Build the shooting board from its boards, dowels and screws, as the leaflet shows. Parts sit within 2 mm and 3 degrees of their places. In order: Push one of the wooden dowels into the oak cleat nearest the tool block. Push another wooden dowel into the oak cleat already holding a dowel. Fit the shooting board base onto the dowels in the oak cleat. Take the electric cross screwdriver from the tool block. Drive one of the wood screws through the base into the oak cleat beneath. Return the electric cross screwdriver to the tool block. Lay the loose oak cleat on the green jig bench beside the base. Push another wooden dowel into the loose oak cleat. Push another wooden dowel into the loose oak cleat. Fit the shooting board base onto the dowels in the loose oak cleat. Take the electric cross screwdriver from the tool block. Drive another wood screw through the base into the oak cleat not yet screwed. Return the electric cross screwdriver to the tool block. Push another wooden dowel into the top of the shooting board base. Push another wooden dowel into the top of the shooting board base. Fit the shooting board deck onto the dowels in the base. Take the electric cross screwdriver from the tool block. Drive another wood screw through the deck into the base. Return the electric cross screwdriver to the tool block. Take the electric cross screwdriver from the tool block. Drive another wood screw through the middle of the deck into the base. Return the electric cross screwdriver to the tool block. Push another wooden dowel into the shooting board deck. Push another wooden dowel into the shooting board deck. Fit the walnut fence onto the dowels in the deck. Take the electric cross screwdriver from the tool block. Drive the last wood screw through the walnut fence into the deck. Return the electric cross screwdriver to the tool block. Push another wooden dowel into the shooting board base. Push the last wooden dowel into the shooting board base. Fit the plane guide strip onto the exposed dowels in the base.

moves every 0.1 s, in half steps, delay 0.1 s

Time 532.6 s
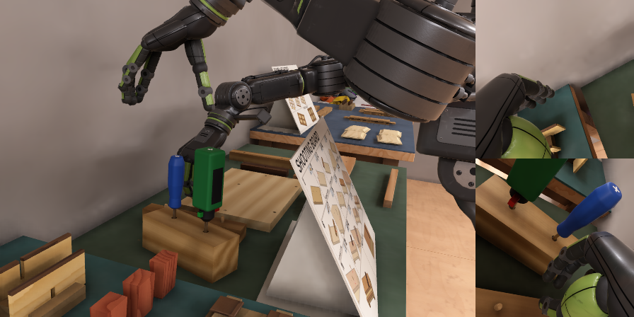C516 R485580461501600501435501424015t515532625i524562626m506562625r490540566l478539559e560519526 L473524410500600500596500473096t515512623i521394624m504394625r487393622l472396602e531502342

B499510489
R505496502
hold
hold
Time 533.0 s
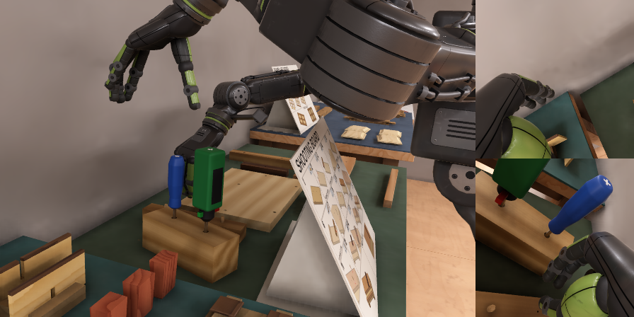C516 R485579462501600501433501426015t515532625i524562626m506562625r490540566l478539559e561519525 L470524411500600500596500470096t515512623i521394624m504394625r487393622l472396602e528502341

hold
hold
hold
hold
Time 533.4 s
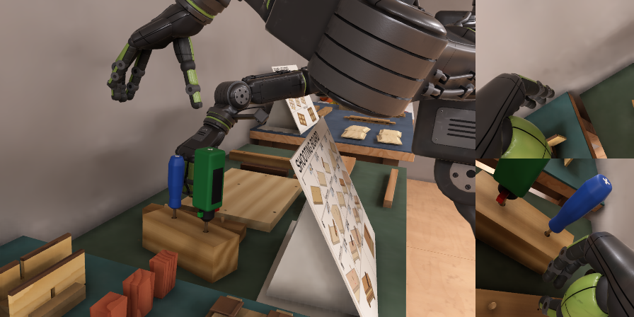C516 R485579462501600501433501426015t515532625i524562626m506562625r490540566l478539559e560519524 L470524411500600500596500471096t515512623i521394624m504394625r487393622l472396602e529502341

hold
R505476504500502500500 L504480503
R508458510498508497500 L507466508500496500500
R516464541491530489500 L518480536503484494500
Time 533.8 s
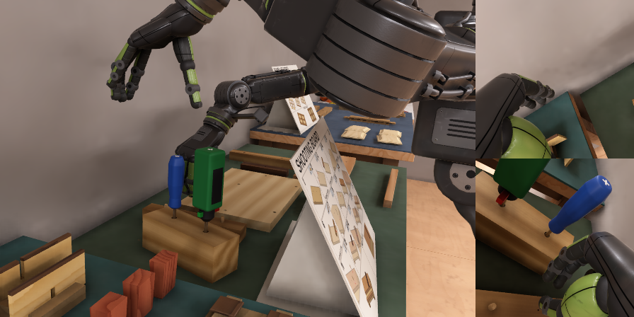C516 R485576462502600500432501427015t515532625i524562626m506562625r490540566l478539559e561517525 L470521411500600500596500471096t515512623i521394624m504394625r487393622l472396602e528501342

R530486577487554480500 L529506569505472488500
R536498597484566475500e535484575 L533524587506468485500
R537500599483566473500e538486568 L535530591507466487500
R538502596483568473500e543488565 L536534585507464487500
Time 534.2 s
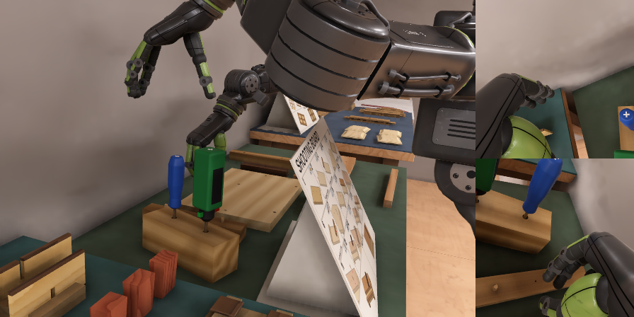C516 R490574475513599490412507452015t515532625i524562626m506562625r490540566l478539559e566514537 L475523423507600504599494487096t515512623i521394624m504394625r487393622l472396602e519502351

R537502591483568473500e545490560 L537534582507464484500
R540504592483568473500 L537534582507464484500e455506583
R539502595483568473500 L538534584507464484500
R540502597483568473500 L536536585508464486500
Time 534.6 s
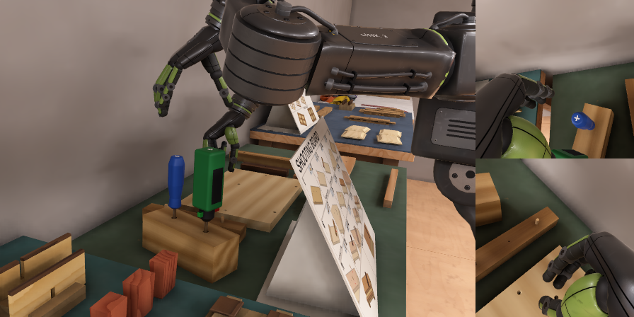C516 R498575495522592468403523499015t515532625i524562626m506562625r490540566l478539559e576512551 L483531442515598512598483513096t515512623i521394624m504394625r487393622l472396602e508504368

R540502597483568473500 L535542583507464484500
R541504594483566473500e546492536 L530548577507462484500e483458564
R542504591483566473500 L526560570507460484500e488446557
R543502593484568472500 L520568560509456483500e491490553
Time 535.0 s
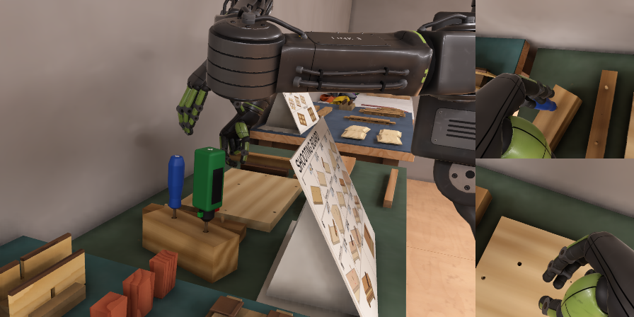C516 R506575515518582446420544540015t515532625i524562626m506562625r490540566l478539559e587511561 L490540461522595522588471537096t515512623i521394624m504394625r487393622l472396602e502503385

R543504593484568472500 L519578554508456482500
R542502591484566475500 L515580551509456483500
R544504590484566475500 L514582550509458483500
R544504590483566473500e537494516 L515584547509458483500
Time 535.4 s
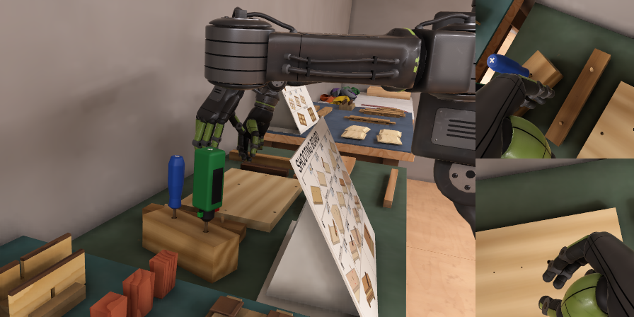C516 R514576535502573431459563565015t515532625i524562626m506562625r490540566l478539559e598510568 L493556474524591535567459561096t515512623i521394624m504394625r487393622l472396602e501506397

R543502588483566473500 L515582547509458483500
R539500581486560476500 L513574543510460485500
R535504567488552479500 L512566537508466486500
R523508545492536486500 L508550523505478493500
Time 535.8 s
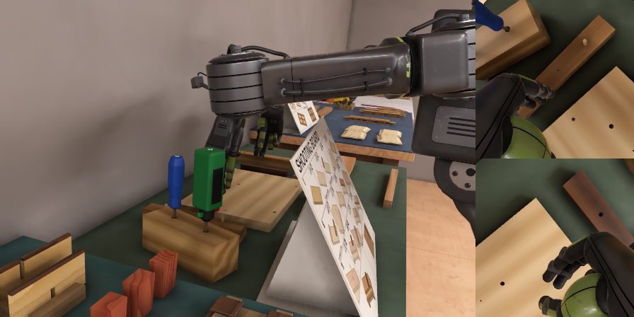C516 R522577554481565427505575566015t515532625i524562626m506562625r490540566l478539559e606510571 L496574485522585548540448575096t515512623i521394624m504394625r487393622l472396602e502518406

R514516524495520491500 L503534510503490496500
R506512506 L501516502
L501504497
R501496497502500499500
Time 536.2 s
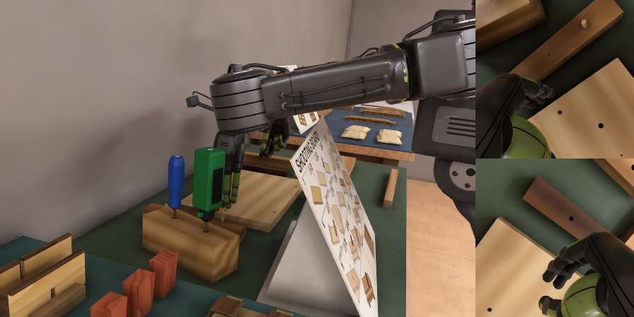C516 R524580561473564428523577560015t515532625i524562626m506562625r490540566l478539559e607511572 L497583489520583552530444578096t515512623i521394624m504394625r487393622l472396602e504523409

hold
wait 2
R501498497
R500498496 L500498496
R499498494
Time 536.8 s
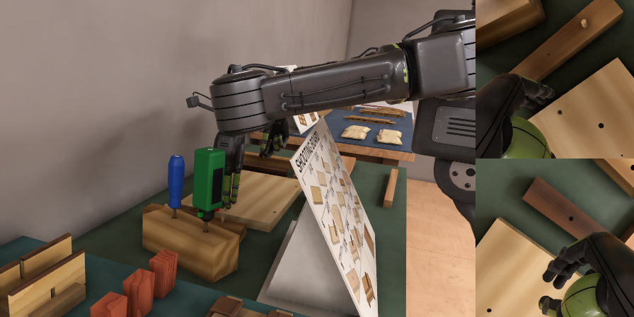C516 R524580561473564428523577560015t515532625i524562626m506562625r490540566l478539559e607511572 L497583489520583552530444578096t515512623i521394624m504394625r487393622l472396602e504523409

L500498496
hold
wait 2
Rt500499500i500501500
Rt500491501i500511502m500506501r500499503l501499501
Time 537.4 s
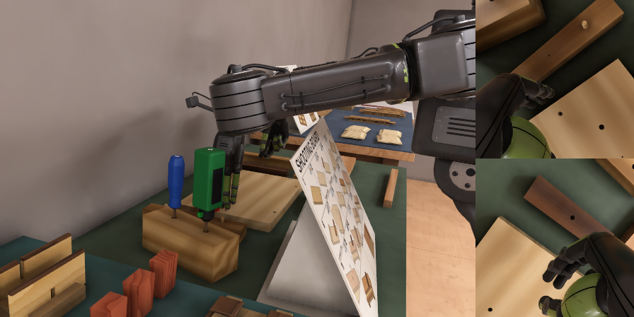C516 R524580560473564428523577560015t515532625i524562626m506562625r490540566l478539559e607511572 L496583488520583552530444578096t515512623i521394624m504394625r487393622l472396602e504523408

Rt500476502i500526503m500520503r500498520l502496511
Rt500464500i498534500m499534502r497518547l500507536
Rt500466497i497531496m498535499r496559550l495539547
Rm498523497r497560531l491566528
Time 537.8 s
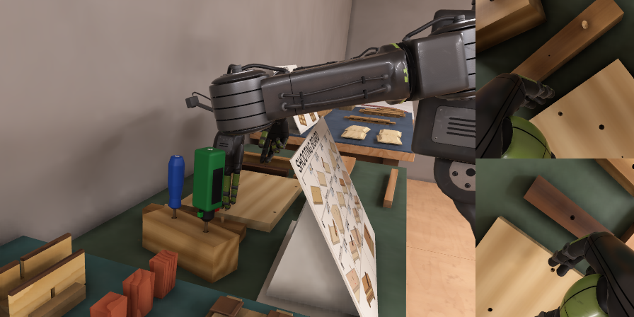C516 R524580560473564428523577560084t515497626i522598627m505595628r487560616l478547598e607511572 L496583488520583552530444578096t515512623i521394624m504394625r487393622l472396602e504523408

Rm499512497r501540507l494551507
Rr501517498l498526494
Rr501510499l500509496
R502506495r500506499 L500506500
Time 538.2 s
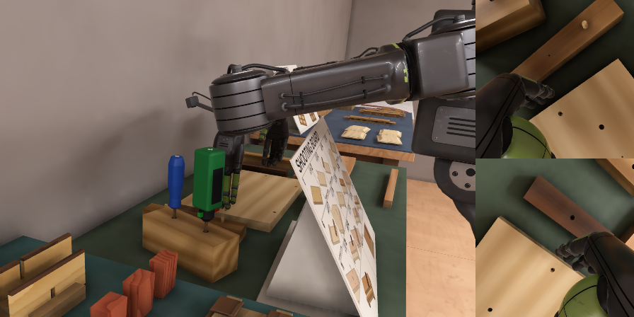C516 R524580561473564428523577560096t515488623i521606624m504606625r488603622l472600605e607511572 L497583488520583552530444578096t515512623i521394624m504394625r487393622l472396602e504523408

R503524489l500503498 L499524503500498500500
R504540486 L497540504
R502546487 L499544503
R499536489 L503534505502500499500
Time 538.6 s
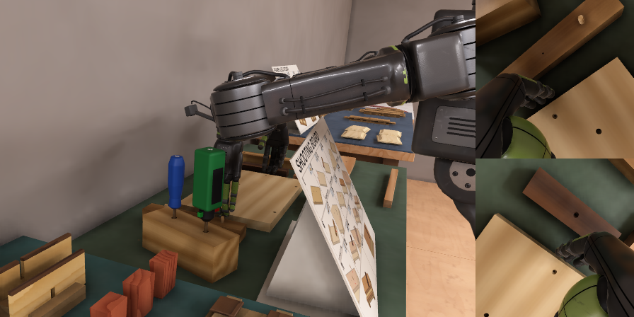C516 R525586559473564428523577560096t515488623i521606624m504607625r488607622l473601604e607513571 L496589489520583552529445578096t515512623i521394624m504394625r487393622l472396602e504525410

R497516486 L505516509
R495500480e489496497 L507500512
R493496472498498501500 L511496516503502501500
R489496465497496502500m500498501 L517494522504504500500
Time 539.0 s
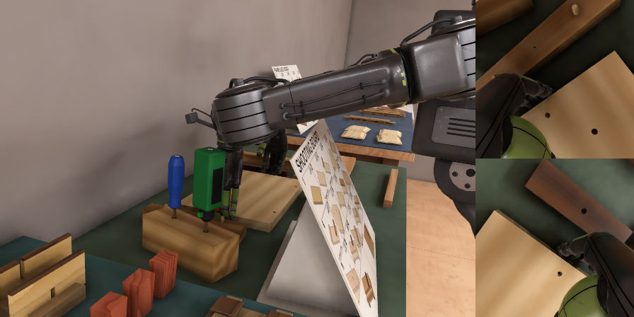C516 R524590556473565429523576561096t515488623i521609623m504610624r488608621l473601604e605515570 L497592491520583552530445578096t515512623i521391623m504390624r487392621l472396602e506528412

R486496455495496503500i500496502m500495502 L521494529505504497500i500504501m500504501
R484496451490496503500i500493503m500492503 L521488529i500507503m500508502r500504501
R485496456485496506500i500490504m500489504r500494502 L517476522502502499500i499511504m500512503r500507502
R486494458478498510500i500487505m500486504r500492503 L512456518499502503500i499515506m499516504r500511504
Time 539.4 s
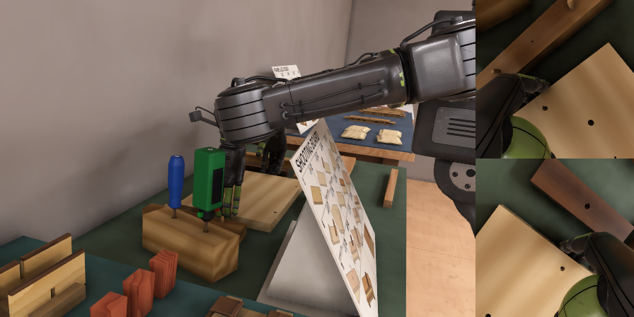C516 R523589555474566429523575562096t515488623i521614620m504616622r487613619l473601604e604514570 L498592493520584549531447579096t515512623i522383619m504382622r488385618l472396602e506528415

R485492456470498512500i500485506m500483505r500490503 L509438516491502505500i499518507m500519505r500512504
R478492453468498513500i501483506m500481505r500489504 L501436511490500506500i500520508m500521505r500514504
R465494446472498511500i501481507m500479505r501487504 L490452506495500503500i500522508m500523505r500515505
R450494439478498510500i501480507m501478505r501487504 L480472502500502500500i500522507m500524504r500516505
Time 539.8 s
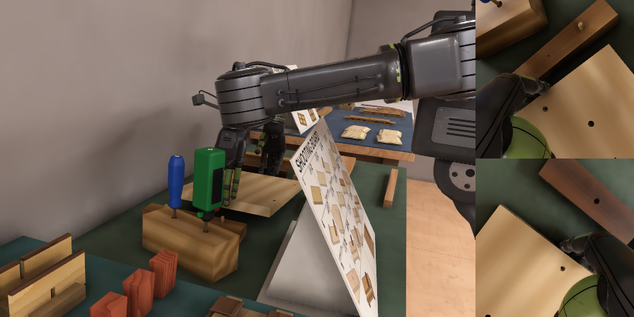C516 R521588553472557423520582554096t515488623i521614621m503615623r487612620l473601604e605516570 L496582491516591539533458584096t515512623i521386621m504385623r487387619l472396602e505522419

R440492433i501479507m501477505r501487504 L472486499506502499500i500522507m500524503r501515504
R440490433i501479507m501477505r501487503 L473494501i500523507m500524503r501515504
R444490433486496508500i501478506m501477504r501487503 L478496505i500524507m501525503r501516504
R451488438i500478506m501476504r501487503 L486496512511502496500i499524507m501525503
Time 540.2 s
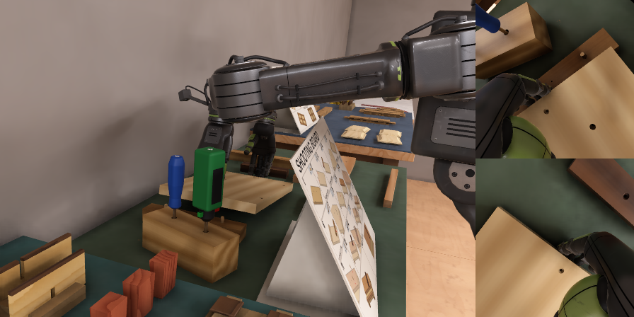C516 R512588548472556422519583553096t515488623i521610623m504611624r487608621l473601604e595519565 L487580485515592536533461586096t515512623i521390623m504389625r487391621l472396602e504520416

R460488440i500478506m501476504 L496494518i499524506m500525502r501515503
R469488444i500477506m501475504 L506494524i499524506m500526502
Ri500476506m501474503r500487503 L513494527i499524506
Ri500476506m500474503 Li500525506m500526501r501514503e501496511
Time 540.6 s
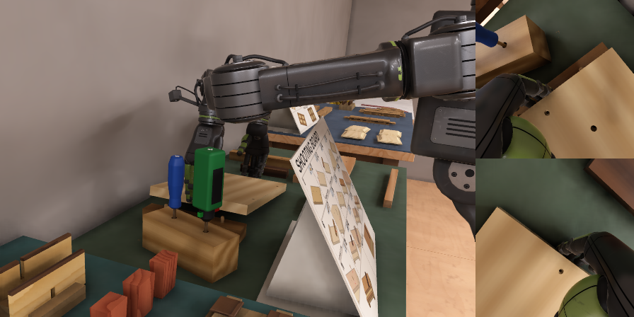C516 R509589547472557422519582553096t515488623i521609623m504611624r488608621l473601604e592519563 L483580483515592536533461586096t515512623i521392623m504390625r487393621l472396602e504519415

Ri500475506m500473503 Lm501527501
Ri500474506m500472503 Li499525506
Li499525506m500527501
R482486448i500474506m501472503 Li499526506m500527501
R480486444i500473506m501471502 L520496528
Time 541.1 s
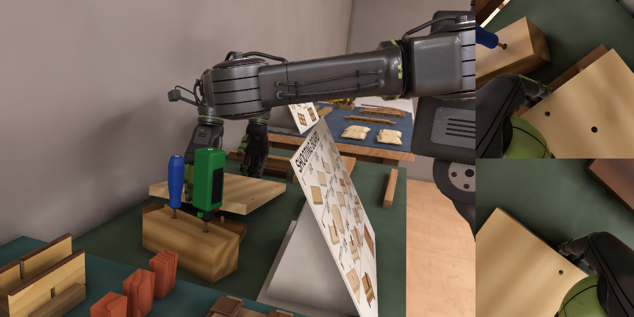C516 R509589547472557422519582553096t515488623i521608623m504609625r487606622l473601604e592519563 L483580483514592536533461586096t515512623i521393624m504392625r488394622l472396602e503518414

R479486438 L517496522m500527501
R477486430i500473506m500471502e479504487 L514498517r500512502
R474486425m500471502e480508484 L514498513515502494500i499525505
R473484423i500473506e477512483 L514498513m500526500r500511502
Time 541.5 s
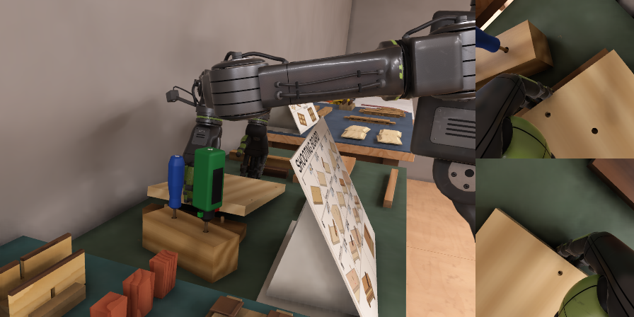C516 R508589545472557423519582554096t515488623i521607624m504608625r488605622l473601604e592518563 L482581481514592536533461586096t515512623i521394624m504393625r487395622l472396602e503518413

R476484424483496507500r500491502 L515498515
R477486430 L516502521516504496500m501526500r501509502
R479486434485496506500m500472501r500492502 L519504526518504495500
L520504532m501525500r501508502
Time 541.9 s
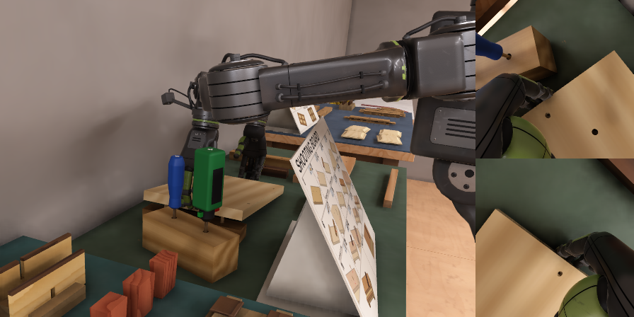C516 R507589542472558423520582554096t515488623i521606624m504607625r488604622l473602604e590518562 L480582477514592537532460586096t515512623i521395624m504394625r487396622l472396602e503519408

R482484439m500472501r500493501 L521502534517504493500i500523504
R481484442484498509500i499474505 L521500534r501507502
R480486440r500494501 Li499522504
R480486440483496507500 L523498533r501506501
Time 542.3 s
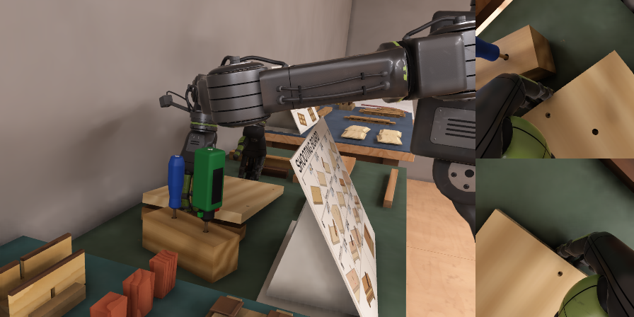C516 R506589541472559424520580556096t515488623i521606624m504607625r487605622l473602604e590518562 L480583476515591538532459585096t515512623i521395624m504394625r488395623l472396602e503520407

R479484438r501495501 L520498532i499521504m500524501
L520500532i499520504
Rm501471501r501496501 L520500532516504496500i499519504r500505501
R481486442i500473505 Li500518504
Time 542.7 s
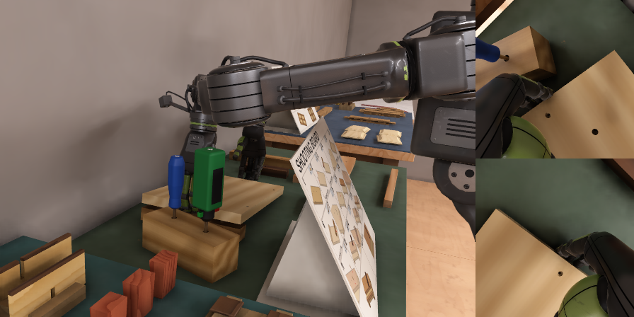C516 R506589541473560424521580556096t515488623i521606624m504607625r488605622l473602604e589518561 L480583475515591539532459585096t515512623i521395624m504394625r488395622l472396602e503520406

Lr500504501
Rr500497501 Li500517504
Li500516504m501523501r500504501
R484488451484498509500r500497501 L518502529515502494500i500515503r501503501
R491492468486500508500r500498501 L513504516513500495500
R498496488487502505500 L505508502511500496500i500514503
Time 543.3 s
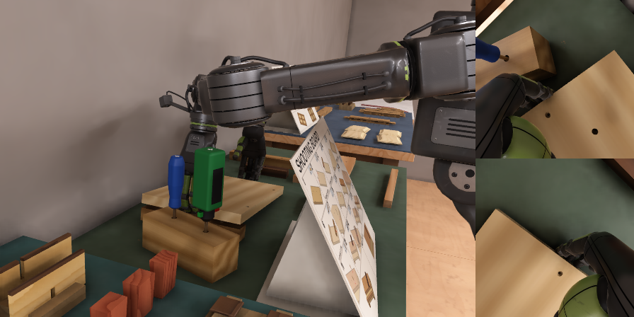C516 R506589541473560425521580556096t515488623i521606624m504607625r488605622l473602604e589518561 L480583475515591539532458585096t515512623i521395624m504394625r487395622l472396602e503520406

R502498503489502504500 L497508490510500497500r500501500
R505494509491502505500i500480503m500479500r500503499 L495502487508498498500i499507501m500517500r499498499
R502484503i500488502m500486499 L498490492i500501500m500511500r499496499
R501474497i500495501m500494499 L500476496505500497500i500495498m500505500
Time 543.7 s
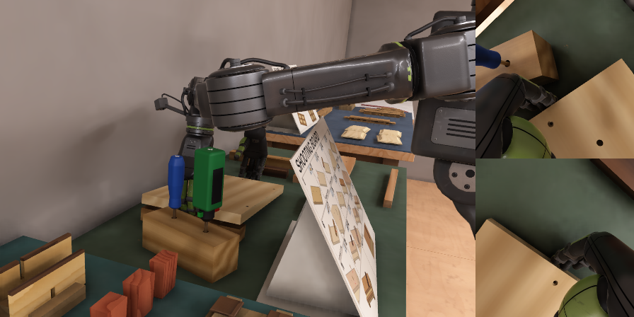C516 R508590545470558424521582554085t515488623i521589628m504588627r488605622l473602603e591519563 L478584472514590541530456585089t515512623i521408628m504409626r488396622l472396602e503520401

R500462496i499500500m500499500 L501464497i500492497m500502500
R501458493i500505499m500503500r500501500 L502460499i500488497m500500501
R503464496i500516497m500516500 L503464501i501488497m500491500r500499500
R498472492499496503500t500510501i500505497m500493498r500490500l500491505 L502474503m500485499
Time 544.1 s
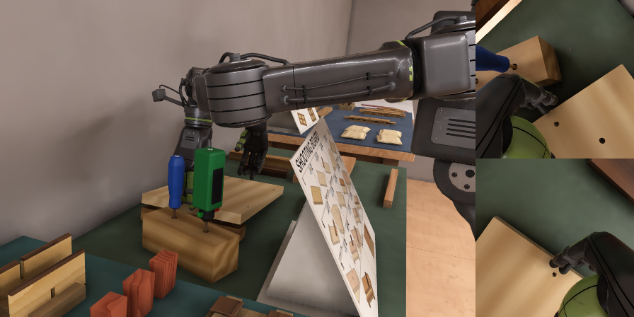C516 R507583544470556423520583552086t515488623i521589629m504589627r488607622l473602603e593516564 L478577472516589543530455584092t515512623i521401626m504410627r487394622l472396602e502518401

R491480484504488507500t500515501i500501497m500490498r500488500l500490505e491488496 L499486503502500499500m500486498
R484482472508474514500t500514501i500495498m500490499r500489500l500489504e484488493 L495494503504500500500
R474476457513460523500t500512500i500492499m500495500r500489500l500488502 L491496505508500498500e499492498
R468472447517450530500t500512500i500488500m500495500r500489500l500493501 L490496506510500497500m500498500e500498500
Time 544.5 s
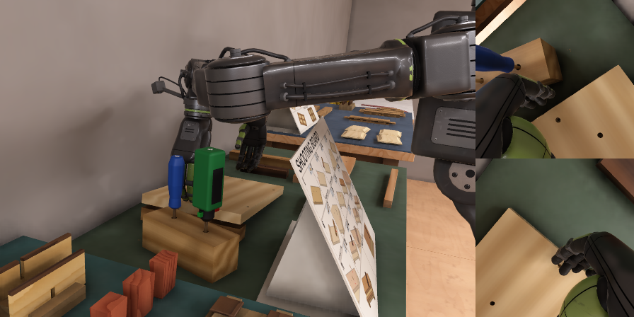C516 R505579541474556421510582556070t515502624i521591625m504583625r488595622l473591608e591514564 L477575473516588544530453583096t515512623i521395625m504395625r487393622l472396602e502517401

R464468444518446531500t500511500i500489500r500489500l500495500 L490494506510500497500m500499500e500500500
R467470445516446532500t501510500i500495500m500496500r500491500l500497500 L490494508510500497500
R467470445516446532500t500501500i500497500m500499500r500497500l500498500 L489494509510500497500
R471476440518446531500t501511498i500493499m500496499r500497500l500498500 L489494509510500497500
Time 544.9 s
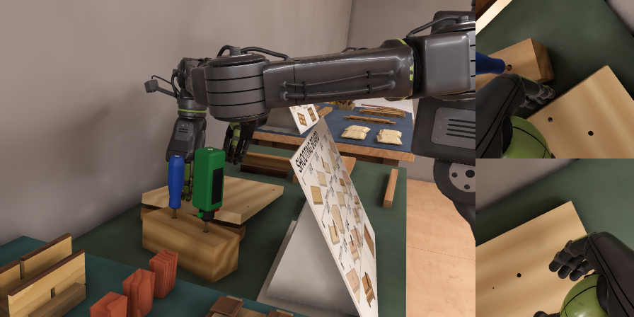C516 R499574530491562422469573561048t515515624i521579625m504578625r488582622l473582609e587512561 L475574475518585550529447580096t515512623i521395624m504394625r487393622l472396602e502516400

R480486436518448531500t499500500i500499500m500501500l500499500 L490496508510500497500
R491496430516448532500 L490496508510500497500
R497502429515448531500 L490494508508500498500
R499504425518446531500t500498500e485510485 L490492510508500498500
